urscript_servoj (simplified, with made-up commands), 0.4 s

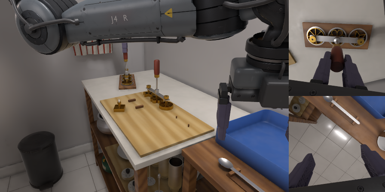R joints 20 1 21 82 15 -99 72, 529 -377 237, 9 13 -99, 96 -28 5, 94. L joints -6 97 -48 94 -36 4 90, 230 626 220, 0 -1 -100, 6 100 -1, 26. Torso joints 657. Base. Camera 347 -641 417, 0 92 -38, 100 -1 -3
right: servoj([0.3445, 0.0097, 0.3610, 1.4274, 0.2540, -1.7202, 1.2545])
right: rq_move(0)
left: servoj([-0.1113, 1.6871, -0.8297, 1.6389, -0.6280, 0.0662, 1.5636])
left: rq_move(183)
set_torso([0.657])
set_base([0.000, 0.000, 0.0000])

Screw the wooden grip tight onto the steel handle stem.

right: servoj([0.3445, 0.0118, 0.3599, 1.4340, 0.2530, -1.7275, 1.2563])
left: servoj([-0.3013, 1.7102, -0.6837, 1.6459, -0.5783, 0.0732, 0.6992])
left: rq_move(255)
set_torso([0.655])
